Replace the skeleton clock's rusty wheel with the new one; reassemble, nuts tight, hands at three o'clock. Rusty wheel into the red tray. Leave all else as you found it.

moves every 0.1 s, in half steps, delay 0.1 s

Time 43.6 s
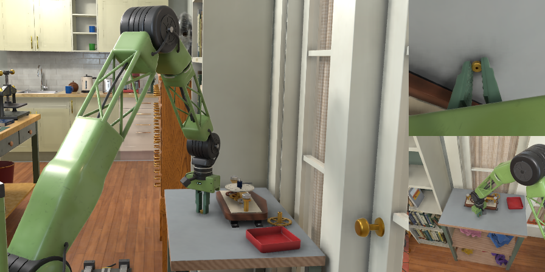C510 R501637634500600500415500553019e464484570

R500500500
R500492500
R500480500500502500500
R503460500500510500500
R507442500500522500500
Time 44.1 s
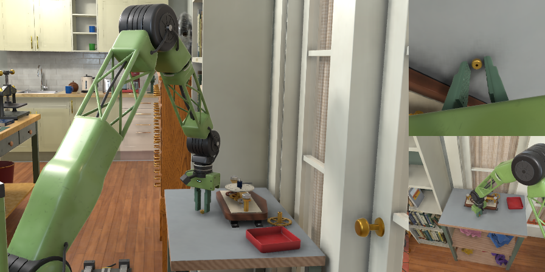C510 R501634634500600500416500555026e464483569

R513430503500532500500
R526422505500534500500
R540422508500532500500
R551428509500532500500
R561438512498534499500
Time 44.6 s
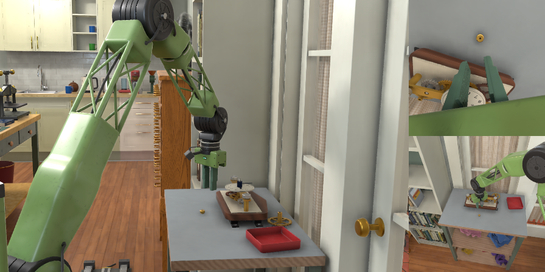C510 R508614635500600500436500576026e461477560

R571448512498534499500
R576464516500532500500
R579478515500532500500
R569498512500532500500
R545518507501528498500
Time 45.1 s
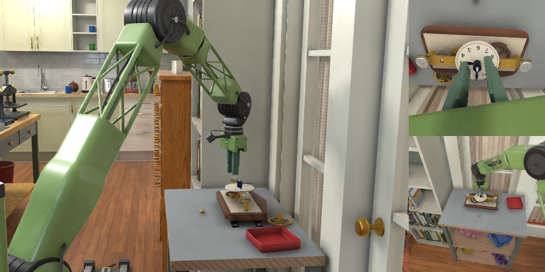C510 R528603639500600500463500593026e469479559

R522532504501520498500
R506536502
R502532501
R500524500
R500512500
